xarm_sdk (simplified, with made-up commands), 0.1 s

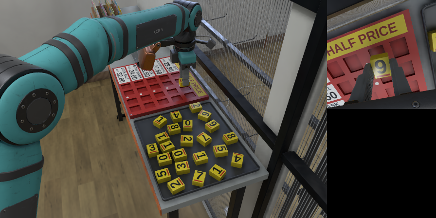R 492 691 58, -1 0 -100, 21 -98 0, 27. Camera 449 -105 606, -3 76 -65, 100 1 -4
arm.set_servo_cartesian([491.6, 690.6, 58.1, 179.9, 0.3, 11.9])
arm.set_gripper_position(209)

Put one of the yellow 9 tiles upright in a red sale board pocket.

arm.set_servo_cartesian([494.7, 693.7, 42.2, 180.1, 0.0, 18.4])
arm.set_gripper_position(0)
